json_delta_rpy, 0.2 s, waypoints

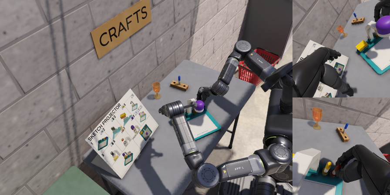R 486 -161 109, 21 16 -97, 61 -79 0, 8, tips 14 32 125, 25 55 126, 6 55 126, -9 40 63, -21 38 55. L 564 143 242, 0 0 -100, -64 77 0, 96, tips 15 12 123, 21 -106 124, 4 -106 125, -13 -107 122, -28 -104 102. Base. Camera 239 937 1277, 35 -62 -70, -91 -40 -10

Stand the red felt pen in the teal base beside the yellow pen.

{"right": {"position": {"x": -0.1, "y": 0.1, "z": 0.4}, "rotation": {"roll": -0.6, "pitch": 0.3, "yaw": 0.0}, "thumb": {"thumb_x": 0.0, "thumb_y": -1.1, "thumb_z": 0.0}, "index": {"index_x": 0.1, "index_y": 0.9, "index_z": -0.1}, "middle": {"middle_x": 0.0, "middle_y": 1.0, "middle_z": 0.0}, "ring": {"ring_x": -0.1, "ring_y": 0.1, "ring_z": 0.6}, "little": {"little_x": 0.4, "little_y": 0.0, "little_z": -0.3}}, "left": {"position": {"x": -0.4, "y": -0.8, "z": 0.3}, "rotation": {"roll": -0.1, "pitch": 0.2, "yaw": -0.1}}}
